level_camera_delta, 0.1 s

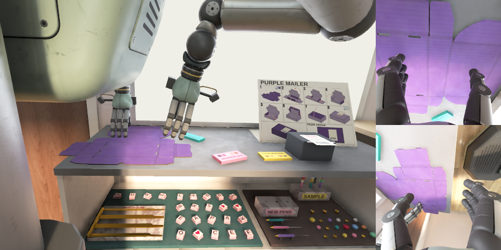R -34 165 593, -28 94 18, 4 20 -98, 103, tips 0 -62 146, 23 59 147, 0 59 147, -23 59 147. L -255 253 797, 0 100 -1, -4 1 100, 126, tips 0 76 145, 23 -74 147, 0 -74 147, -23 -74 147. Base. Camera 1029, 1 28 96, 100 -4 0

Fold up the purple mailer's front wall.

R500500500500500500484t500506500i500489500m500489500r500489500 L503529509501500500500t500500500 B500500500
